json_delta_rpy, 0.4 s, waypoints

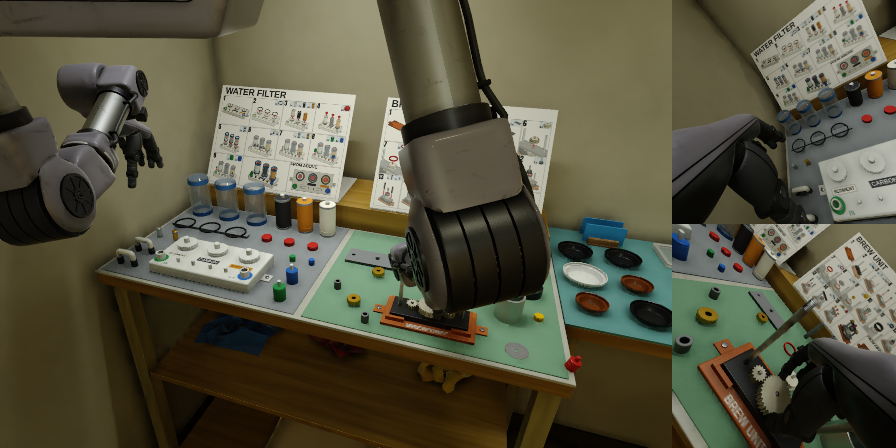R 258 -386 42, 2 -14 -99, 100 -2 2, 26, tips 14 18 124, 23 74 125, 5 45 63, -12 43 55, -28 40 50. L 436 224 236, 0 0 -100, -100 0 0, 96, tips 15 12 123, 26 -105 124, 5 -106 125, -16 -106 122, -40 -102 103. Base. Camera -415 -207 569, 88 2 -47, 3 -100 1

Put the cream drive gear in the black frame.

{"right": {"position": {"x": 0.0, "y": 0.0, "z": -4.0}, "rotation": {"roll": 0.0, "pitch": -0.1, "yaw": 0.0}, "grip": 0.14, "thumb": {"thumb_x": 0.7, "thumb_y": 0.0, "thumb_z": 0.0}, "index": {"index_x": 0.0, "index_y": 0.2, "index_z": -0.9}, "middle": {"middle_x": 0.0, "middle_y": -0.8, "middle_z": 0.8}, "ring": {"ring_x": 0.2, "ring_y": -0.4, "ring_z": 0.3}, "little": {"little_x": 0.2, "little_y": 0.1, "little_z": -0.1}}, "left": {"position": {"x": 0.0, "y": -0.2, "z": -0.3}}, "base": {"forward": 0.0, "left": -0.2, "turn_left": 0.0}}
